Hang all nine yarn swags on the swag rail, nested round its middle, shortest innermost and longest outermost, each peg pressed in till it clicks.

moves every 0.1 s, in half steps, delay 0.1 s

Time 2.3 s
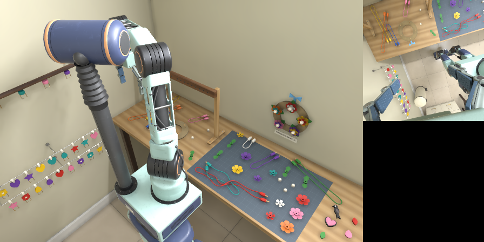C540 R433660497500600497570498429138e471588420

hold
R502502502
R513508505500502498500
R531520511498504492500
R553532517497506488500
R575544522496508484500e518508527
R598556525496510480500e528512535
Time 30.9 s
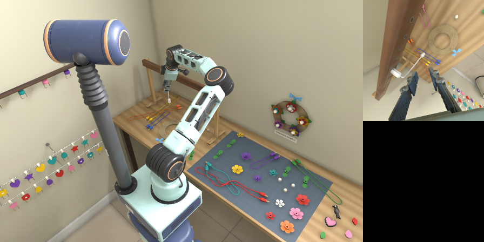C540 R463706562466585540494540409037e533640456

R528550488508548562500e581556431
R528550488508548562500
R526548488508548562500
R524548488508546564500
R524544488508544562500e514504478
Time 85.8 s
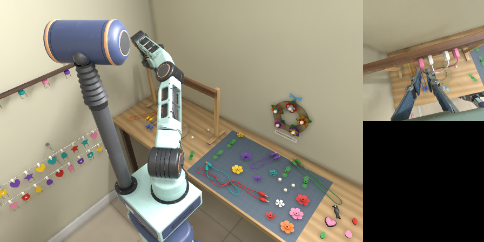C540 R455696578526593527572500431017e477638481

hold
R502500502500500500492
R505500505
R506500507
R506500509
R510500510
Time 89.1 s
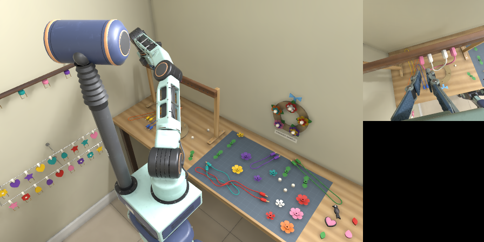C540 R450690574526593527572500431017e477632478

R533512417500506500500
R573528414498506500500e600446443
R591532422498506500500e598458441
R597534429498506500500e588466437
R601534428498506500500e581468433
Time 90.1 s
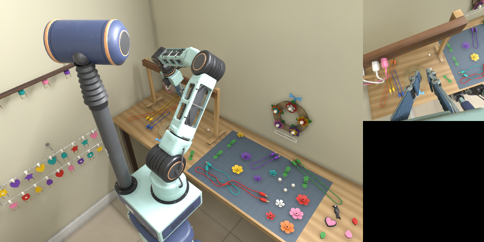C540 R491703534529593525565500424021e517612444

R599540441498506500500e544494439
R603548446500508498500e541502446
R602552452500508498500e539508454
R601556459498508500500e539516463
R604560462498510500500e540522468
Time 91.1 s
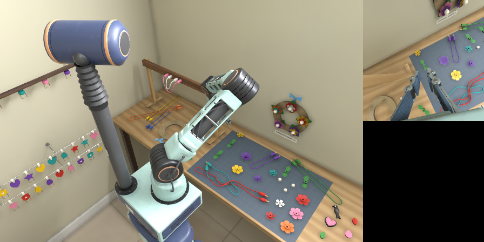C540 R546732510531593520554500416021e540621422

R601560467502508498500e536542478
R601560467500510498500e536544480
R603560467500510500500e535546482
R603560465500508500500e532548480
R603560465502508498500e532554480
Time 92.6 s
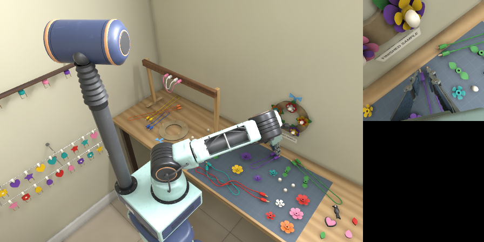C540 R605768492534593515540500408021e558652414

hold
R483508508500498500500
R468518513500496500500
R474522510500496500500
R492520502
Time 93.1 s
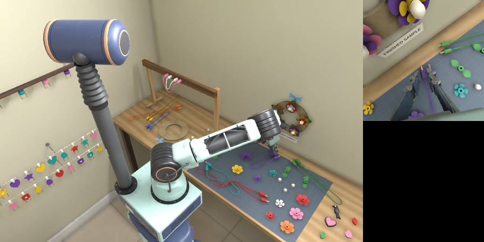C540 R601771494534593516542500409021e557652416

R500520500
R500522500
R500520500
R500518500500500500479
R500512498
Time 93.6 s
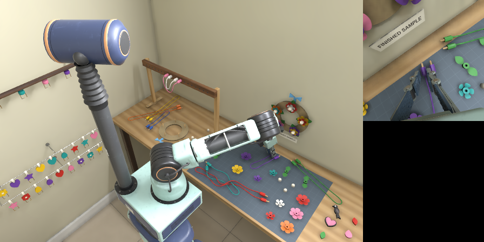C540 R601776494534593516543500409021e558656417

R502506498
hold
hold
hold
hold
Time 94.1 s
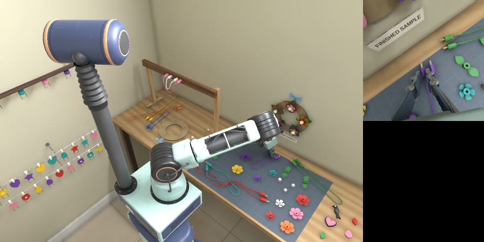C540 R601777494534593516543500410014e558656417

R500488498
R500470498e497482488
R494446493e495468479
R484434483
R463428463500498500500
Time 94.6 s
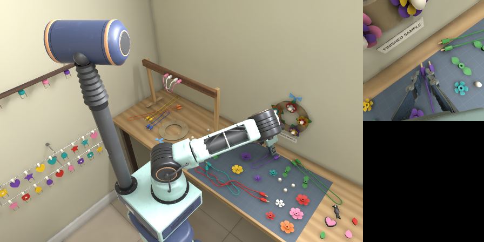C540 R599767492534593516542500409014e557648413

R446422442
R448410440500498502500e463410437
R463400455498496502500e460420441
R494390481e462436457
R520386508498496502500e470458474
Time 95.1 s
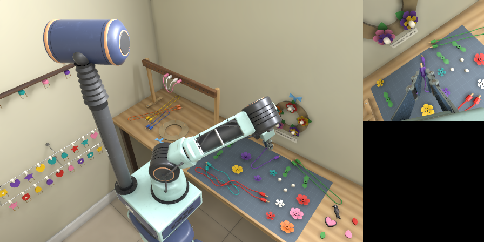C540 R590742480534592517545500411014e547626398

R541386528498496502500e483476489
R551388538500496500500e494490501
R556390539500496500500e498498511
R555392533500496500500e499500515
R552388523502496498500e497496513
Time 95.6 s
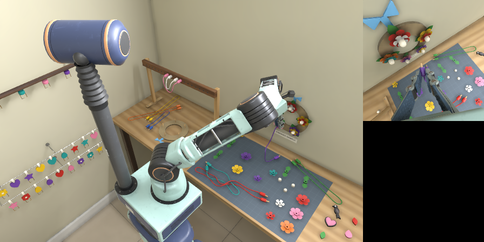C540 R603711488532593518548500412014e545623399

R547386508502496498500e494490508
R535388484500496498500e486482493
R515392466500496500500e479472478
R468410478500494500500e465460473
R421430503500492500500e455452481
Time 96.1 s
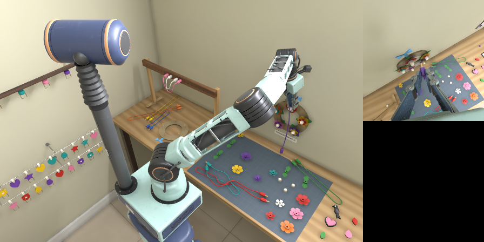C540 R607682485532593520552501415014e540617396

R392458530498494498500e454452494
R383476543498494500500e456458506
R384490549500494502500e460464515
R384492551500494502500e463468519
R378492552500494502500e464470524
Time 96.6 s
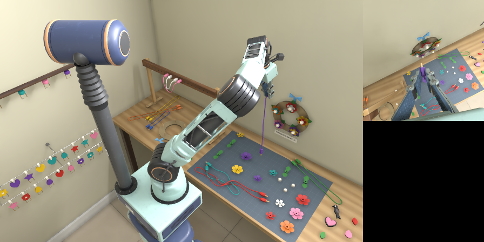C540 R577675495531592521557500418014e528605397

R378492552e465474528
R381492553500494502500e466476532
R384490551500494502500e467480534
R382490551500494502500e468482538
R380492551500494500500e468484542
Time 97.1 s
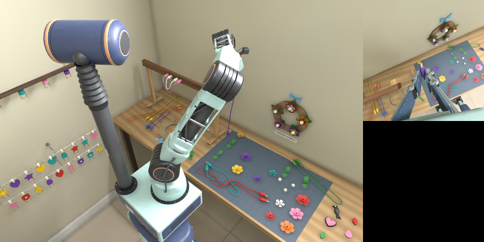C540 R545673509530593523561500421014e518599406

R384490551500494500500e471488545
R384490549500494502500e472492547
R382490549500494502500e473496551
R380492551500494502500e474500557
R381492553500494502500e475504563
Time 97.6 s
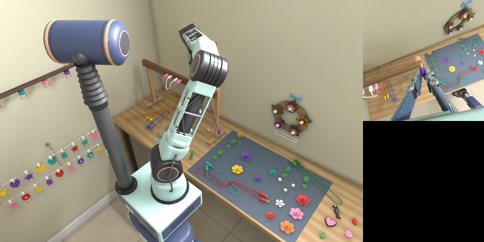C540 R512670522529593524565500424014e509597420

R385496553500494500500e476508567
R385506553500494500500e477516573
R391520555500494502500e478522577
R402546557502492502500e481530580
R419572557502492502500e485538581
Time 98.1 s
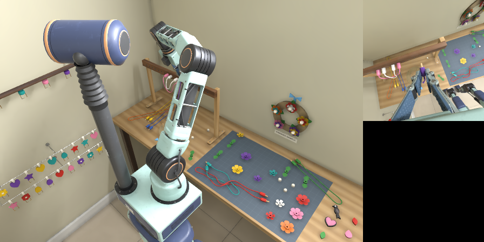C540 R483674537528593525569499427014e503602441

R445594555502492502500e492546576
R470600556502492502500e499550570
R498576554e506546554
R517542549
R527514539
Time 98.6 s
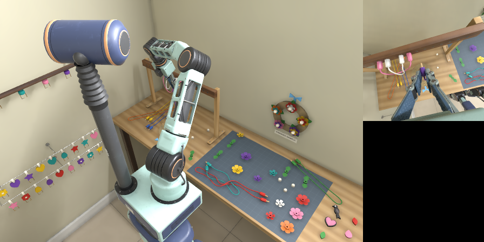C540 R476695551526593527572500430014e502614458

R527500529500498500500
R518496514
R505498505
hold
hold
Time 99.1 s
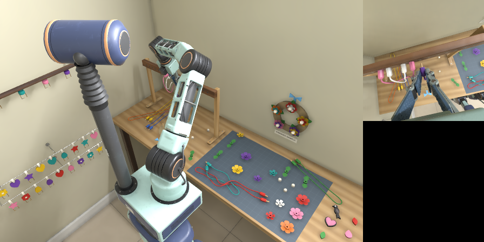C540 R480695555526593527572500431014e502616459

hold
hold
hold
hold
hold
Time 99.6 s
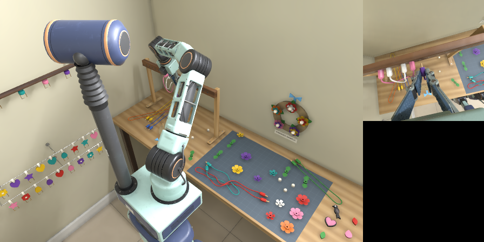C540 R480695555526593527572500431014e503616459

hold
R505500505
R510498510
R513498511
R510500510
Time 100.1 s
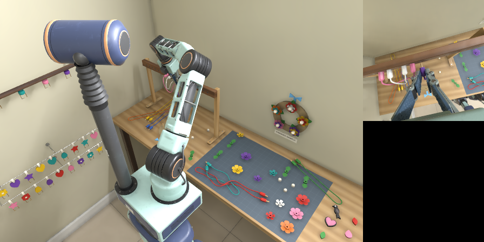C540 R481695557526593527572500431014e503617460

R508500510
R508500510
hold
R505500505
hold
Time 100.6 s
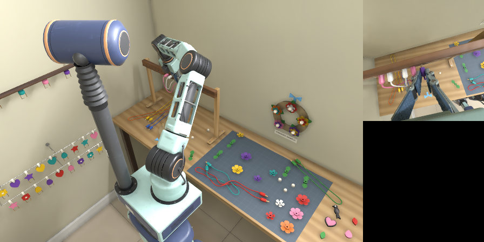C540 R483695558526593526572500431014e503618461

hold
hold
R505500505
R511500512
R517500519
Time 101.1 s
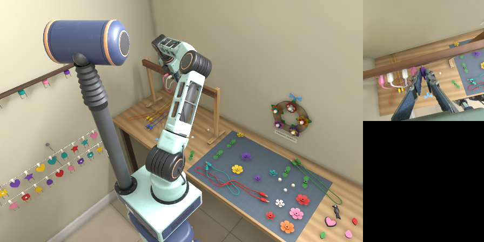C540 R483695559526593526572500431014e503618461

R519500522
R522502526
R522502524
hold
hold
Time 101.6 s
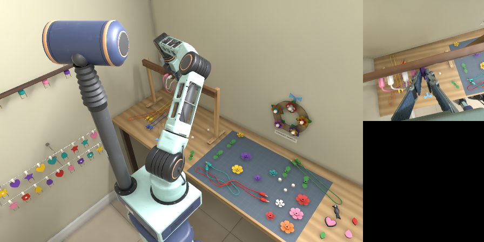C540 R484695560525594525572499431014e503620463

hold
R508500508e507496494
R500500500505500497510
R498500498506500499503
R497498497
R493484495
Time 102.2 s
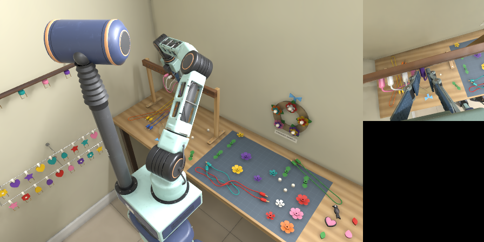C540 R484694559526593527572500431019e504618461

R488470490498498498517
R468464468495494497500
R449472448489486496500e488478482
R445506445476466493500e493500504
R453542453461450490500e491526531
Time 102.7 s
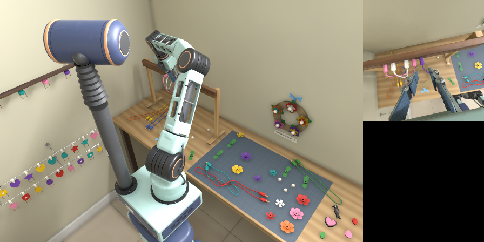C540 R475689550526594522581492441036e501614459

R466564467454442488500e485546551
R476566477452438486500e478558558
R482566482452438488500e472560560
R482568482452438488500e466562557
R482568482456438487500e461562554
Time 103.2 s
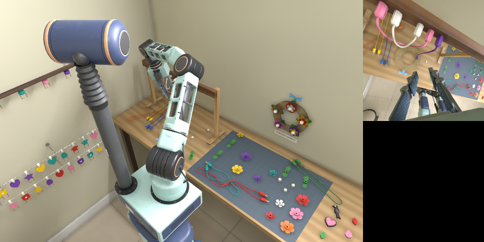C540 R468706543532595496595468503036e495629473

R482566484456438487500
R482566484456440487500
R484566485456440485500
R486564491456438485500e433552531
R487564495454438488500e425544523
